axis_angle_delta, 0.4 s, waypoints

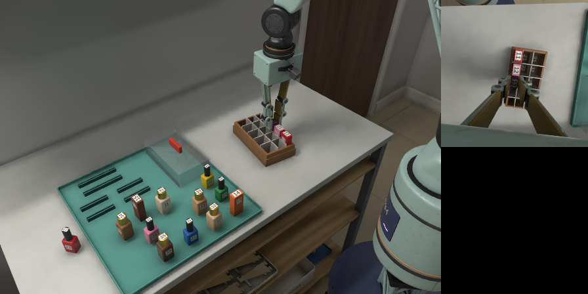R 504 -198 84, 0 0 -100, 81 59 0, 23. Base. Camera 528 831 827, 11 -76 -64, -99 -13 -2

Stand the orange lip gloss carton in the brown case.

position: 0.0 0.0 1.6; rotation: -0.65 0.28 -0.71 0.1; gripper: 3.4
base: 0.0 0.0 0.0
